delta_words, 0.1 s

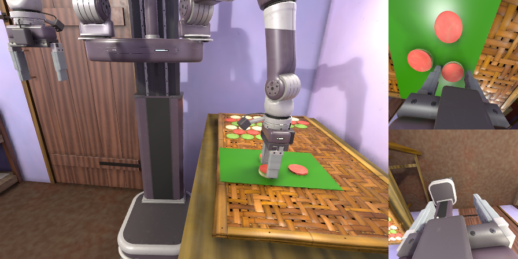R -412 76 584, 0 100 0, -100 0 2, 94. L 215 311 511, 0 100 0, -9 0 -100, 60. Base. Camera 377, 0 37 93, 100 -1 0

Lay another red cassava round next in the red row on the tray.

R right 0 tipaway 0 L right 0 tipaway 0 close 6 B500500500
